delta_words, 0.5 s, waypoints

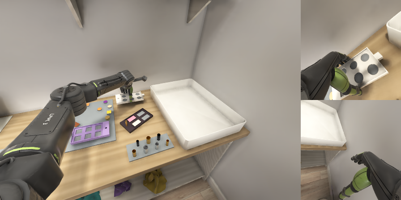R 417 303 125, 0 100 0, 39 0 92, 96, tips 15 -12 123, 21 106 124, 4 106 125, -13 107 122, -28 104 102. L -144 492 675, -2 100 -1, 30 -1 -95, 91, tips 16 4 124, 21 -102 125, 4 -101 125, -12 -101 121, -27 -97 106. Base. Camera 545, 0 61 79, 100 0 0

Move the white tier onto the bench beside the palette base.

R left 1 tipaway 0 L right 13 down 34 away 9 tipright 1 close 14t498461499i499518504m501513500r501508501l500500500 B500500500
